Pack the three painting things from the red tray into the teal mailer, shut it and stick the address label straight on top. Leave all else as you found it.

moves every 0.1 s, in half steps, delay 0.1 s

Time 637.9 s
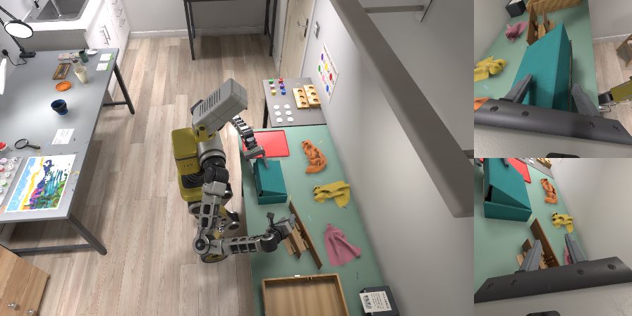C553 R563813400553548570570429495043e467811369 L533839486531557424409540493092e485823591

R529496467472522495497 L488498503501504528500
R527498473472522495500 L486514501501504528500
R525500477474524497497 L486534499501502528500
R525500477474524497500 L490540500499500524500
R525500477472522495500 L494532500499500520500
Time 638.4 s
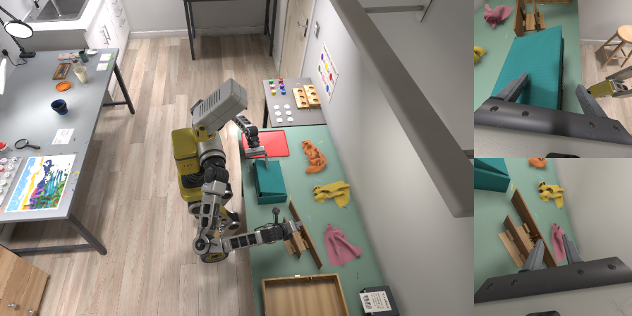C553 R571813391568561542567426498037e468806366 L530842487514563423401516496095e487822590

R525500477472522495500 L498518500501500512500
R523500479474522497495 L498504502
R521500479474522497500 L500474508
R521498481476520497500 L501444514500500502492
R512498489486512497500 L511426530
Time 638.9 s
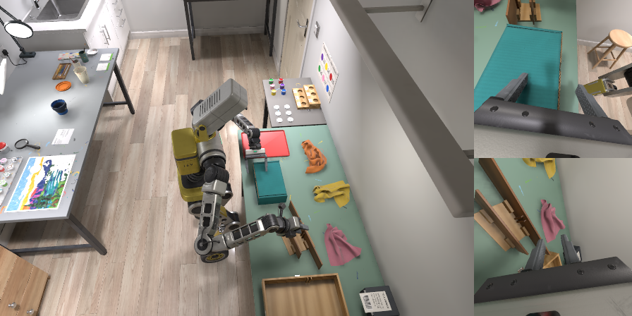C553 R578812385576565510564424504032e471801364 L529841488509564424401509496094e488820591

L524426549500500504474
L539448566500500506500
L553474578500500506476
L558490585500502506500
L559494583500502506483
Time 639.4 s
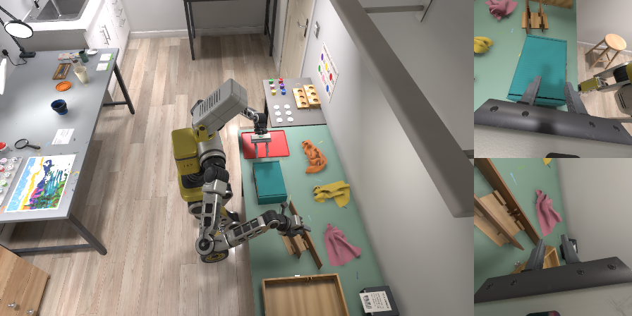C553 R579812384576564505564423505032e471801364 L539827505506564424400505496037e488811598

L553496572500500506500
L542498558500500506500
L523498531
L508500508
hold
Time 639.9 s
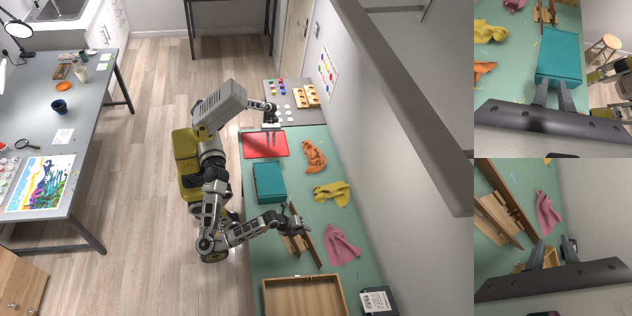C553 R579812384576564505564423505032e471801364 L550826520503564423400500497020e489809599

hold
hold
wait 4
B500500503
B500500509
B500500519
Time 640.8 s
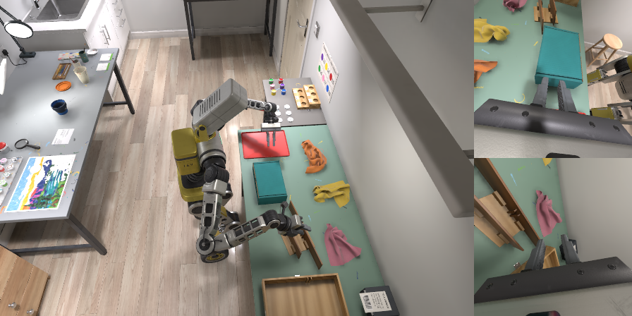C553 R580812386576564506564423506032e473801364 L549826521504564423400500495020e487809599

B500500530
R502500502 L498500502500498500500 B500500539
B500500547
B500500555
B500500562
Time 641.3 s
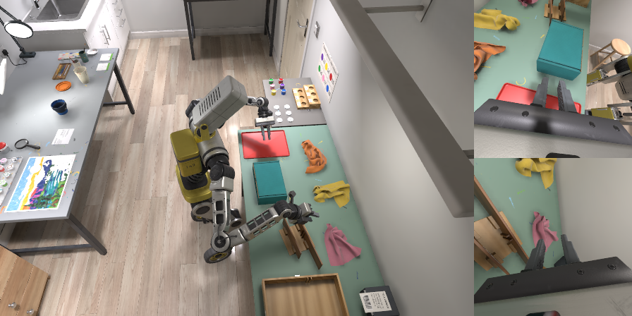C553 R594812408574564518562423516032e492801369 L542826536517564425402500478020e468809603

R500498502 B500500568
L499500502 B500500572
B500500575
R500500500 B500500578
R500500500500498500500 B500500579
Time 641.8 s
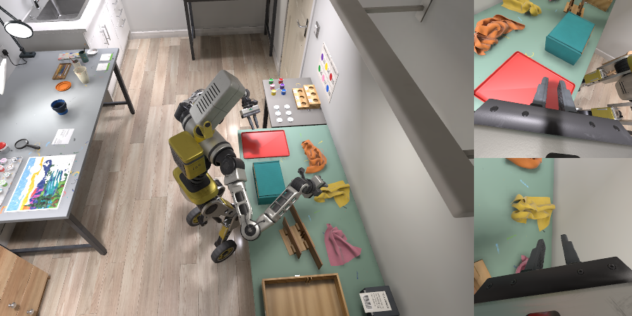C553 R610812451566564538555423533032e523801384 L524826559537564433412500452020e434809603

B500500577
B500500575
R500500500 B500500572
B500500567
B500500561
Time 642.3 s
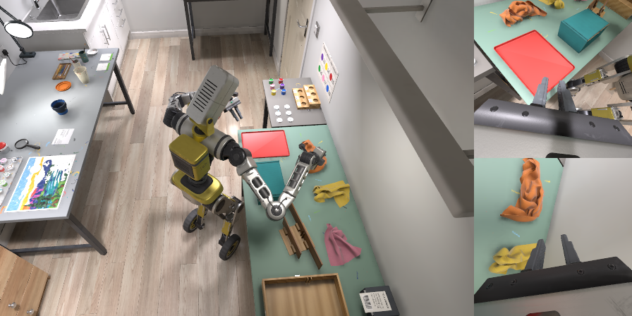C553 R614812497552564556544423547032e549801408 L500826576555564446429500429020e402809593

B500500555
B500500547
R500500497 L502500499 B500500538
B500500529
B500500519
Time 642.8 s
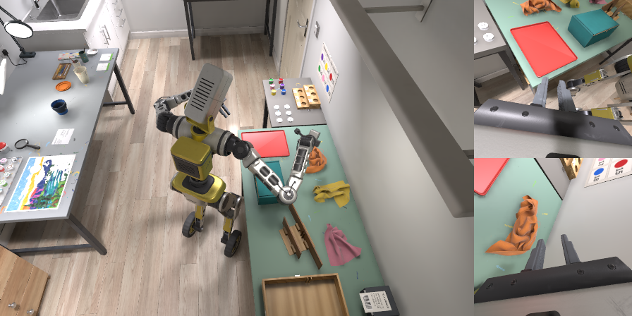C553 R610812523542564564535423554032e560801425 L484826582563564456442500418020e384809582

B500500509
R501500497500502500500 L503500501 B496500500
B487500492
B475501485
B464501479
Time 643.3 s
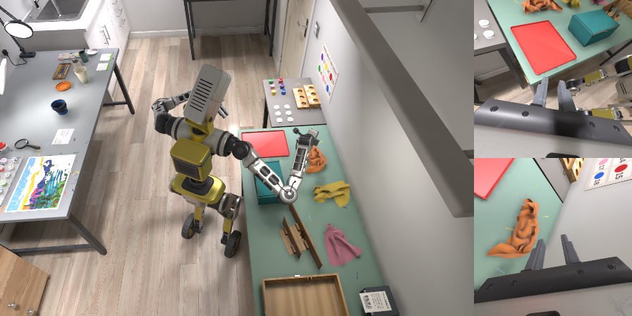C553 R608812517543565563536424554032e557801419 L483826577562564455442500419020e383809578

R499498496 B454501473
L500500497 B446501468
B441502465
B438502464
B437502463
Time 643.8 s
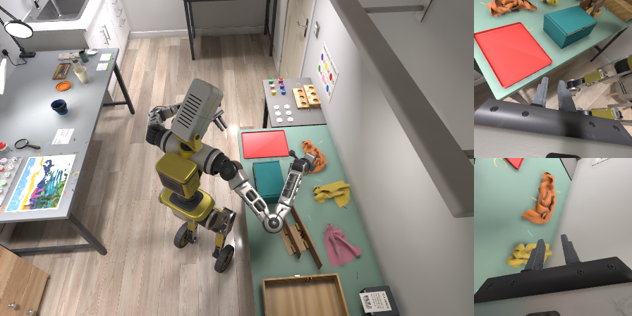C553 R597812470551564557542423549032e535801380 L481826546556564448432500427020e382809559

L500500500500502500500 B437502462
B440502464
B445502468
B453502472
L500500503 B462501477
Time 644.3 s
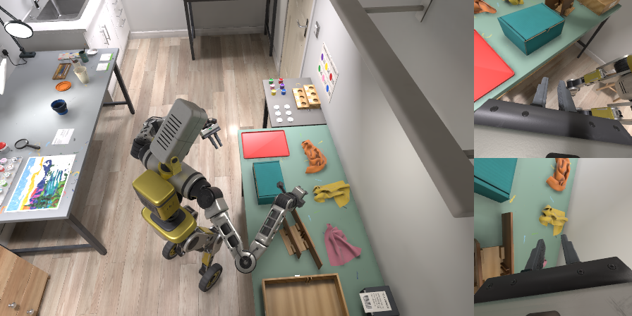C553 R579812423558564550548423543032e506801342 L474826513549564441422500437020e378809539

B472500483
R502502504 L500500503500498500500 B483500489
B495500495
B507500493
B520500482
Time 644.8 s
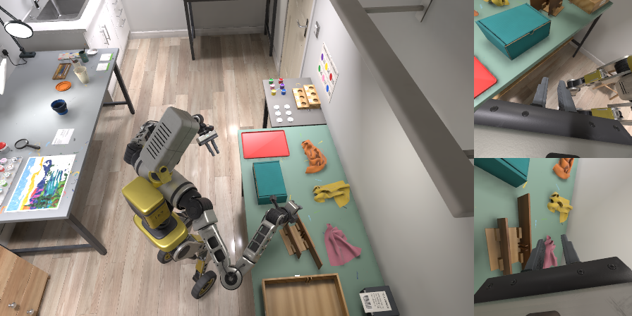C553 R574812411560564548550423540032e497801332 L473826505547564439420500439020e378809535

R503502500 B532499469
B543498459
R501502498 L503502499 B552498451
B558498445
L503502499500502500500 B560497442
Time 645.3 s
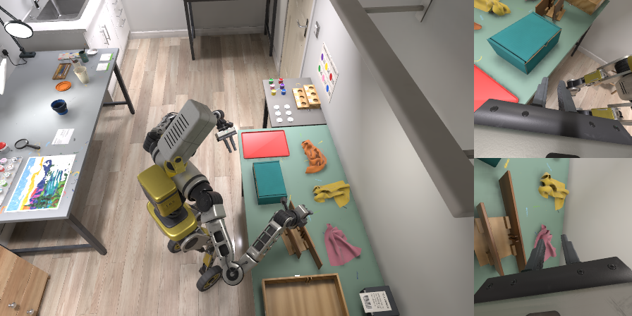C553 R588812401567564537556423532032e499801337 L504826512536564432412500453020e415809557

B560496442
B558496444
B554497449
B546498456
L497498501 B535499466
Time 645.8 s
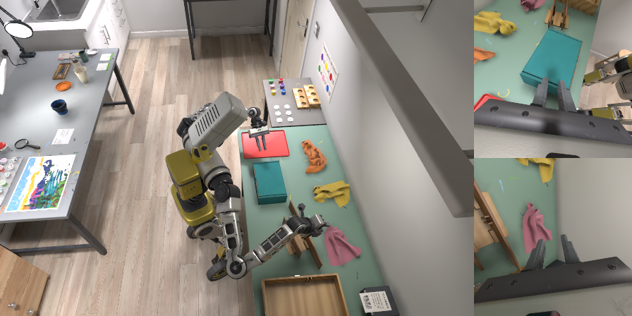C553 R603812387573564523561424520032e503801342 L544826512520564426404500473020e466809575

B523500477
R498498499 B511500489
R500498502 L498498501500498500500
hold
L498500500
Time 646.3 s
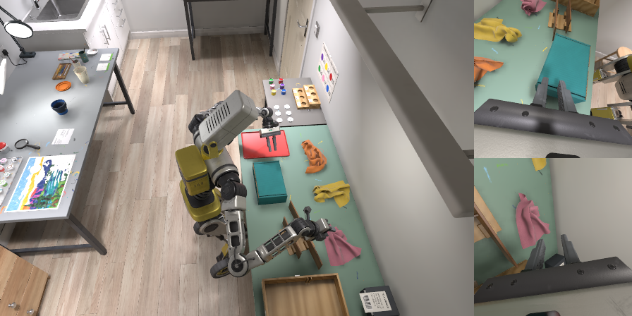C553 R606812384574564520562423517032e504801343 L551826511518564425403500477020e476808577

hold
hold
hold
R508508475500502500500
R515518446500506500500
R520526425500508500500
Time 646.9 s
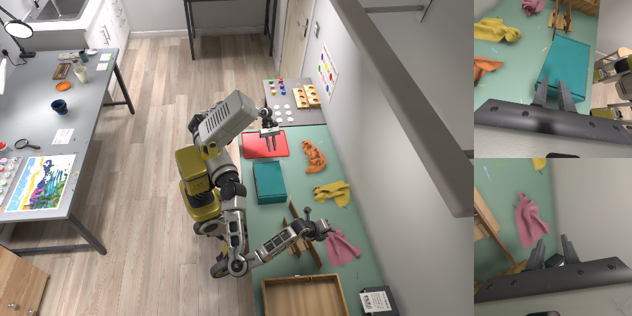C553 R607813380574564519562423516032e503802343 L551826511518564425403500477020e476809577

R525528413500508500500
R526528410500508500500
R526530408500508500500
R526530408500510500500
R526530410500510500500e511492498
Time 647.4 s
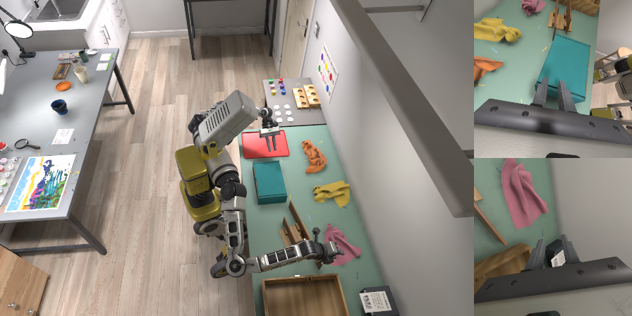C553 R614821356575564513563424511032e503804344 L551826511518564425403500477020e476809577

R526530410500508500500
R526530408500508500500
R526530408500510500500
R525528411498510500500
R521524423498508500500
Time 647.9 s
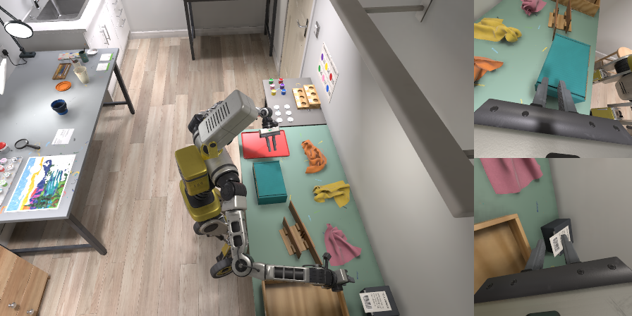C553 R621830330576565507564424505032e511801344 L551826511518564425403500477020e476808577

R517518438500506498500
R508510465500504500500
hold
hold
hold
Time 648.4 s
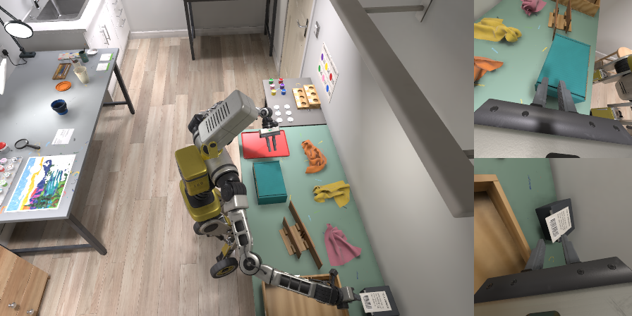C553 R624833319576564504564424503032e516799345 L551826511518564425403500477020e476808577

R518516500500498500500
R535532500500496500497
R540536497
R538534497500498498500
R533528498
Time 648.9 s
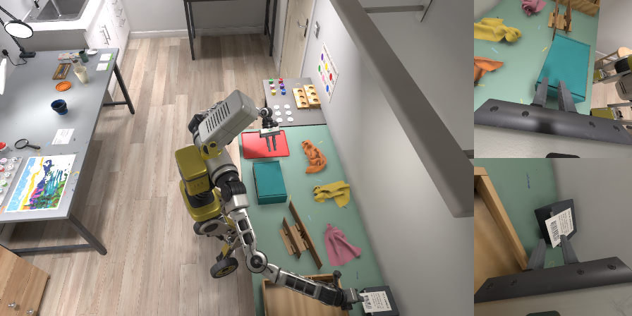C553 R631840319576564506564423505029e526798348 L551826511518564425403500477020e476808577

R529524499
R527524500
R527524500500500500495
R522506503
R513484505
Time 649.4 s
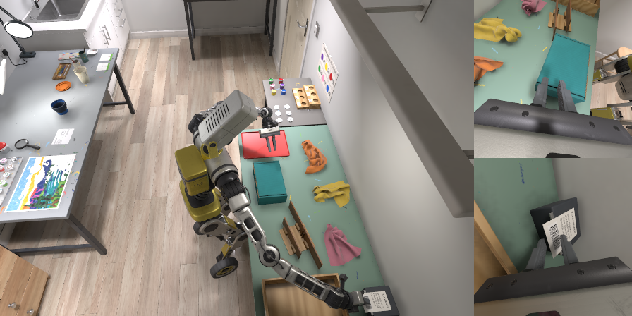C553 R639846319577564507564423505024e538800355 L551826511518564425403500477020e476808577

R504478499
R504488499
R502498500500500500500
R502498500500500500476
hold
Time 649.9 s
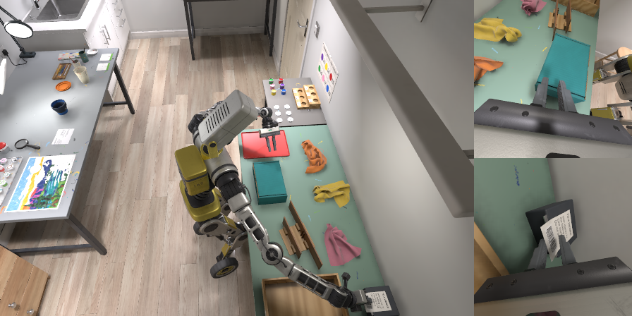C553 R640843319576564507564423505010e538799355 L551826511518564425403500477020e476808577

hold
hold
R502484500
R504460501
R502442500
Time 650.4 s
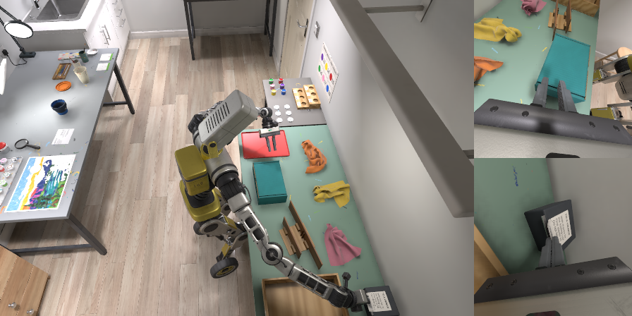C553 R641840319577564506564423505000e537797353 L551826511518564425403500477020e476808577

R496438499
R488436499
R480436499e465476475
R477434501500498500500e469488482
R476436498e476498488
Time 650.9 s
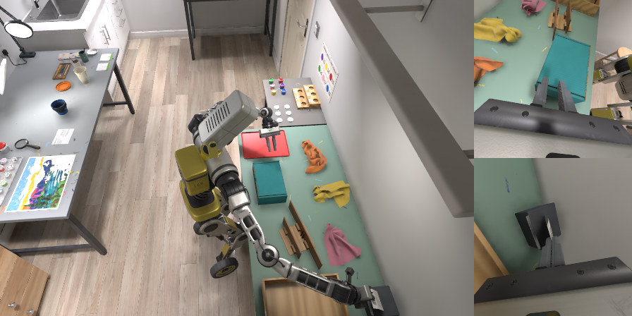C553 R638823319577564506564423505000e530790347 L551826511518564425403500477020e476809577

R478444497
R486470497
hold
hold
R502500500
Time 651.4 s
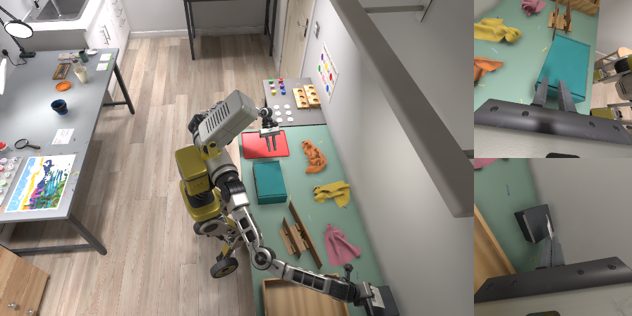C553 R634813318576564507564423505000e528790346 L551826511518564425403500477020e476809577

hold
hold
R495502532 L516500527500500500497
R490502566 L532502555500500500494
R487502587 L544502574500502500500
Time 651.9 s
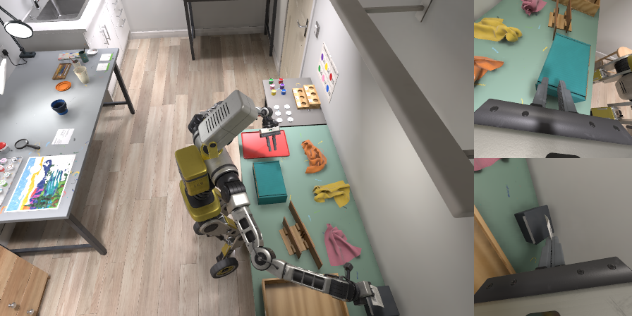C553 R633814323576564507564423505000e525795346 L554826515518564425403500477014e477808577

R486502600500498500500 L552504584500502500497
R485506605500496500500 L555502589
R485504599 L550502584
R489502561 L531502551
Re504518507
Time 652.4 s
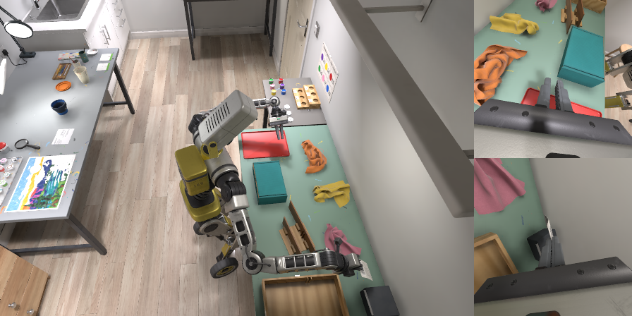C553 R629814350577564507564423507000e519802346 L567827538517564425402500478011e487803574

Re509524513 L500502500502502500500
R499502514e507522512 L504500509502502500503
R493502556500498500500 L519500533
R488504592500496500500 L528502546500500500495
R485504605 L518502527
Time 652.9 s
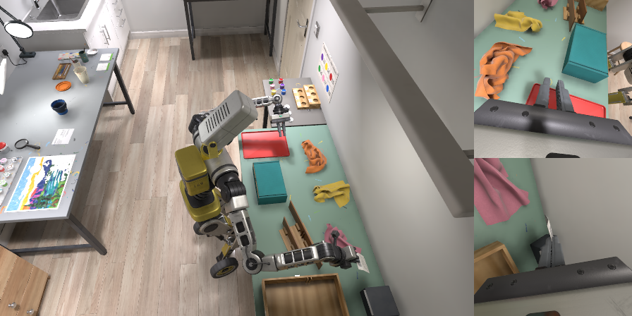C553 R628815358576564508564423507000e519807348 L570827543516564425402500479014e491801573

R485504607 L504502507
R483504607500498500500
R481504604500496500500
R479504604
R479502606502498500500
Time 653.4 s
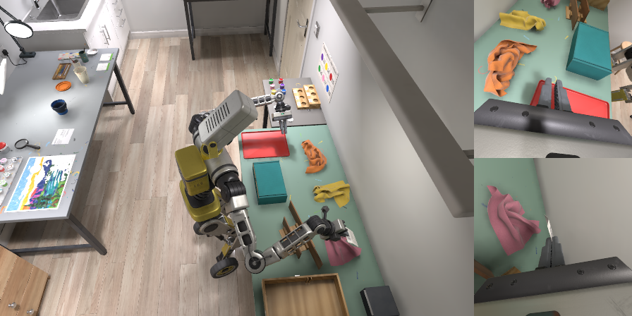C553 R623816388576564510564423509000e523804348 L571827545516564425402500479008e492800572

R477502606502496500500
R474504601
R476504585e542472512
R477504571e538528530
R476504576e543554545
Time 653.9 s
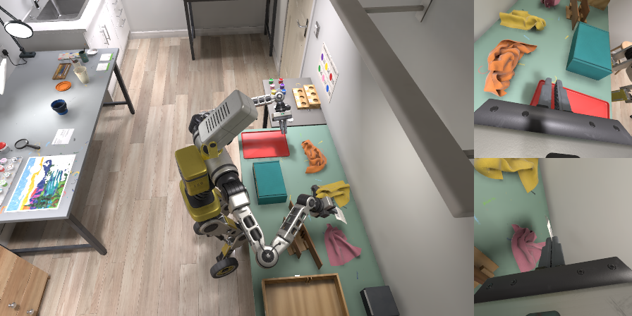C553 R616817414576564511563423509000e534797352 L571827545516564425402500479008e492801572

R472504590500496500500
R466502599500496500500
R462504600
R459504601500498500500
R457502601e549528586
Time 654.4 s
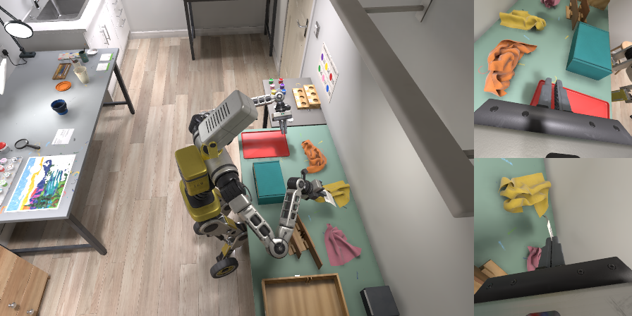C553 R607818440576564512563423510000e548814373 L571827545516564425402500479008e492800572

R456502598500498500500e551500578
R454504596e552486574
R452506596500496500500e549478580
R451504595e546474585
R449504593e540468590
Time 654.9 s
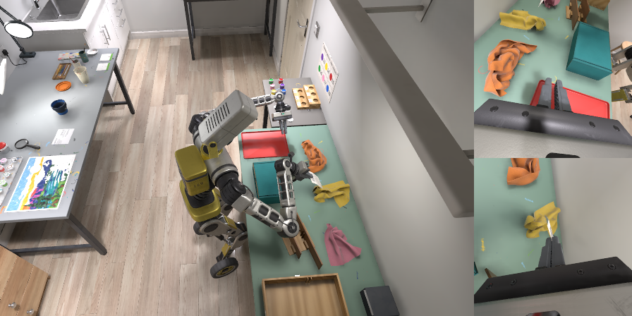C553 R594819467576564514563423512000e562810396 L571827545516564425402500479008e492800572

R449504593501498502500e533464594
R449504595e528458597
R449504595500496502500e519452601
R450504589e510450597
R457504576500498500500e503452583
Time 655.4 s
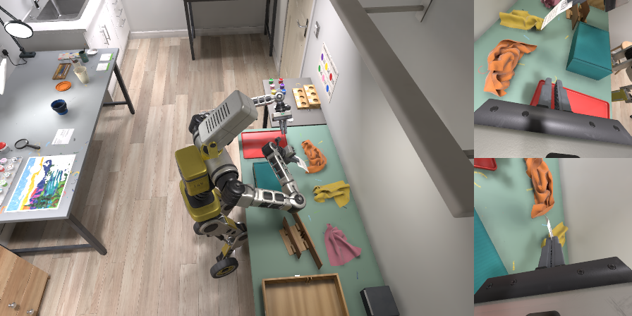C553 R580819493575564515563423513000e568798424 L571827545516564425402500479008e492800572

R470502557e497462563
R485500527e497484530
Re499498506
hold
R500500500
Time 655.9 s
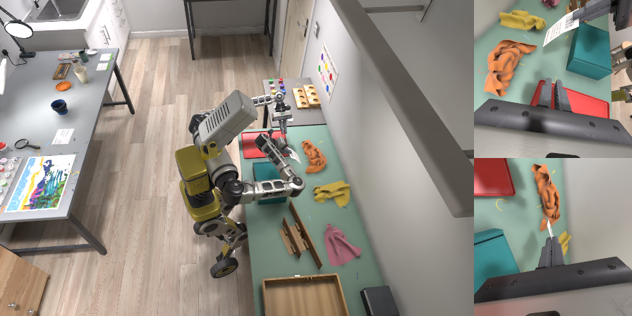C553 R575820503575564516563423513000e568793432 L571827545516564425402500479008e492800572

B497500499
B487500495
B472500489
B458501483
B449501480
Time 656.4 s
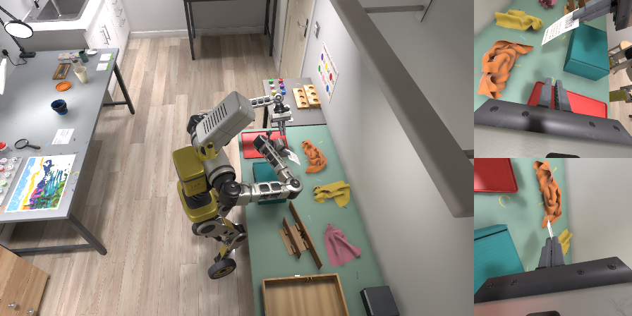C553 R568820497575564514563423512000e557793424 L566828539514564425402499481008e485800567

B446501478
R500500498 L502500498 B449501479
L502500498 B458501483
R502502502 L502500502 B470500488
L501502504 B486500494
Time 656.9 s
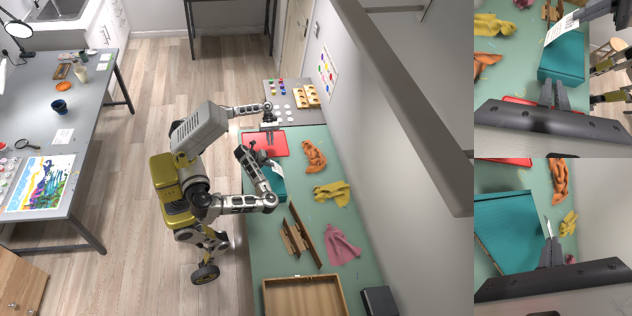C553 R545820479576564509563423507000e531793408 L546827520509564424401500489008e470800555

hold
hold
hold
hold
hold
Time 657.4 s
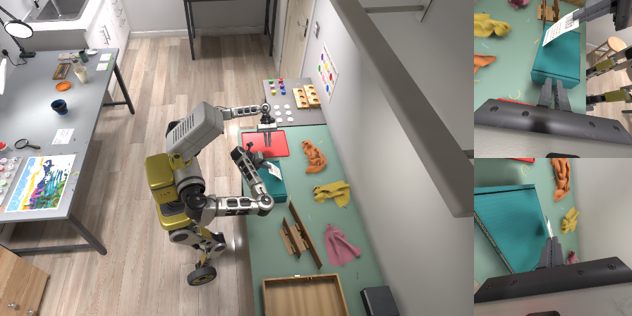C553 R544820478576564508564423507000e531794408 L545827520508564424401500489008e470800555

hold
R502522500e500500498
R502544500e503494494 L501500496
R494548499e502492498 L501506474
R484542498e502492502 L503512446
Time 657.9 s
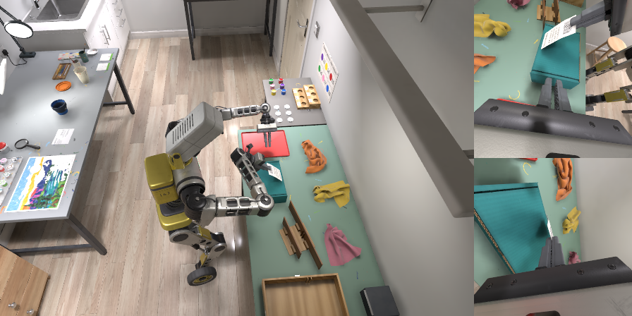C553 R544826478577564508564423507000e531793407 L546827519508564424401500489008e469801555

R476540497e501492508 L506518424500500498500
R474540497e501492510 L508522412
R480538499e500490512 L508524412
R484536500e500488512 L507524418500500498500
R490536499500500502500e500486512 L508524426
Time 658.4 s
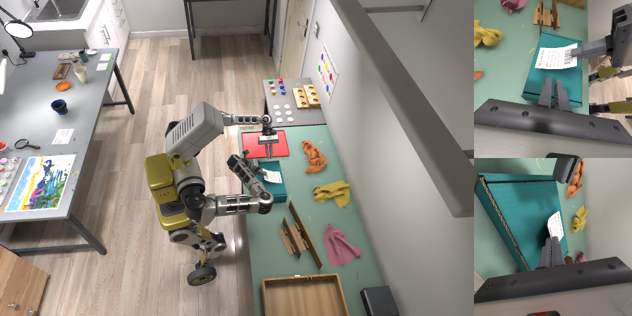C553 R539837477577564508563423507000e531790410 L547833497509565424401501489008e472807549

R494530499e501488510 L507524432
R496518499e501490506 L508526437498500498500
Re500498502 L508526441
L505526458
L503524476
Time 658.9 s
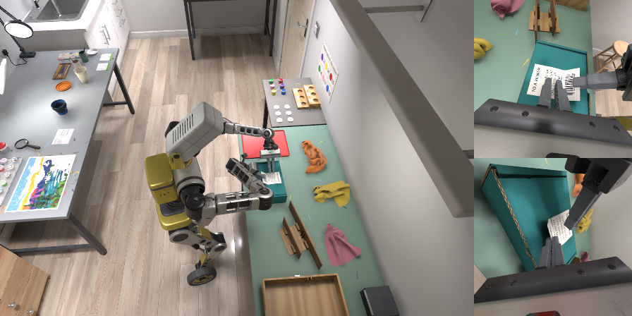C553 R538842477577564508564423507000e530788412 L549840479509564424401502490008e476811542

L502522488
L501520494
L500514498
hold
hold
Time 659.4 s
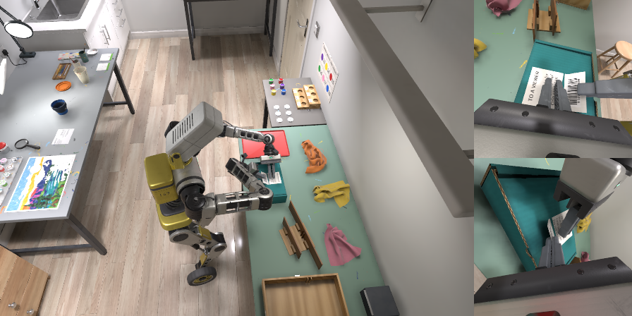C553 R538842477577564508563423507000e530788412 L550844476510563423401503489008e476813540

hold
R500502500500500502515
hold
hold
R500500500
R490500499e502494502
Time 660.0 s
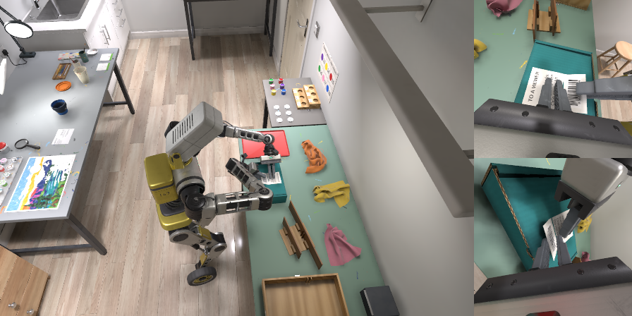C553 R537842477576564508564423507015e530789412 L550844476510563423401503489008e476813540

R472496498e500482516
R464484495e499468522
R467470488500500500500e500458516
R479456473500496500507e507434495
R494444453500488500500e509398463
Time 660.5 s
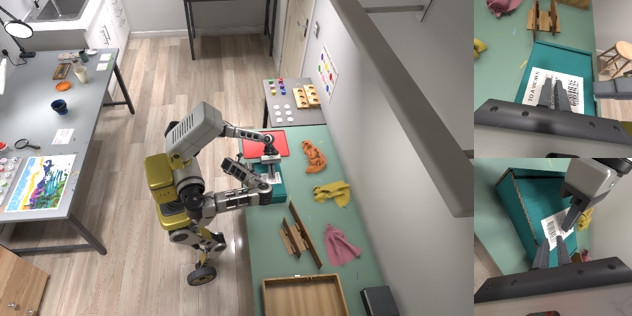C553 R530838475576564509564423507020e531778415 L550844476510563423401503489008e476813540

R506444436500480500511e508396426 L498508502504500501523
R514452425500474500500e502424389 L496508501
R516462425500474502507 L494508501502500502536
R512470437500478502500 L494508501
R507480461500486500500 L494508503502500500523
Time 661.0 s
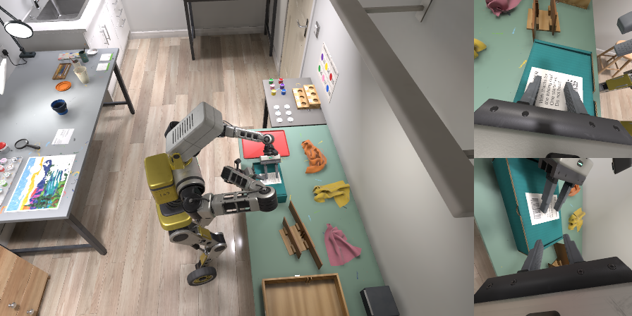C553 R532824456572564525561424520040e530759386 L549844476510564424401503490053e475813541

R504492484498494500500 L494508503
R502498498 L494508503502500502522
R502500500 L494508501
L494508499
L496508501
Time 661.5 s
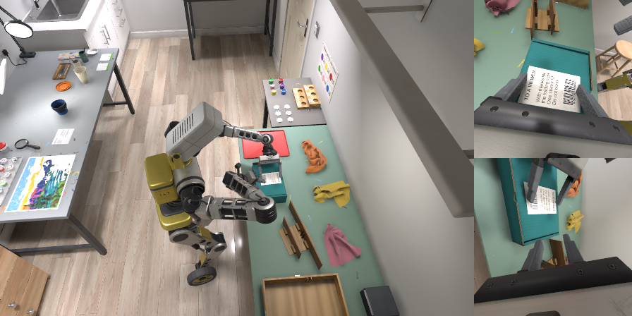C553 R533822453571565528560424523040e529758382 L548844476510564424401503489098e474813542

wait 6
R502502500
hold
hold
hold
L499476510
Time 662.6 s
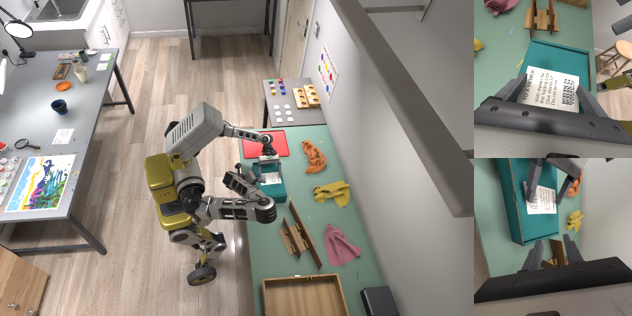C553 R533823453571565527560424523040e529758382 L547844476510564424401503489098e474813542

L499446522
L501434553
L501442581500500502500
L503446597
L502448595500500502500
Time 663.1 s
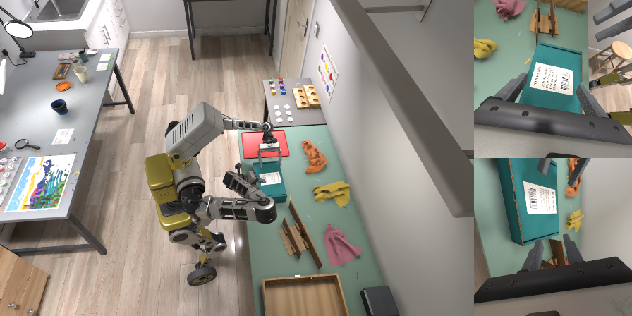C553 R533823453571565527560424523040e529758382 L548829493509564424401502489098e473805549

L501454583499500504500
L501464567
L501482538
L500494512
R500500500
